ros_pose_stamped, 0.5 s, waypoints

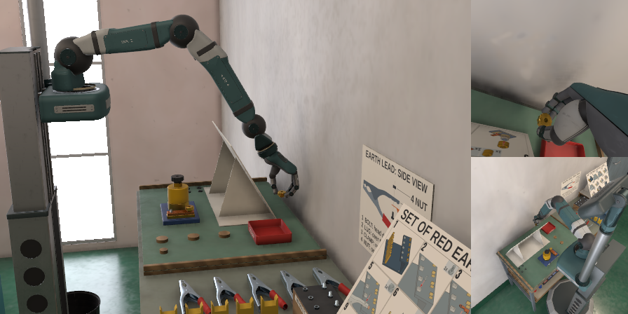R 680 -125 118, -9 14 -99, 92 -37 -14, 21, tips 15 29 124, 24 65 125, 6 65 125. Base. Camera 204 -1802 685, 18 95 -25, 98 -19 -1
pose: {position: {x: 0.6801, y: -0.1253, z: 0.1176}, orientation: {x: -0.829, y: -0.553, z: 0.000, w: 0.084}}
gripper: {position: 0.0211}
thumb: {thumb_x: 0.0147, thumb_y: 0.0287, thumb_z: 0.1241}
index: {index_x: 0.0244, index_y: 0.0647, index_z: 0.1252}
middle: {middle_x: 0.0064, middle_y: 0.0650, middle_z: 0.1250}
base: {forward: 0.0000, left: 0.0000, turn_left: 0.000}

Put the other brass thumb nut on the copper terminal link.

pose: {position: {x: 0.5804, y: -0.1792, z: 0.2033}, orientation: {x: -0.865, y: -0.494, z: -0.003, w: 0.086}}
gripper: {position: 0.0065}
thumb: {thumb_x: 0.0160, thumb_y: 0.0402, thumb_z: 0.1210}
index: {index_x: 0.0231, index_y: 0.0574, index_z: 0.1233}
middle: {middle_x: 0.0062, middle_y: 0.0598, middle_z: 0.1232}
base: {forward: 0.0002, left: 0.0000, turn_left: 0.000}
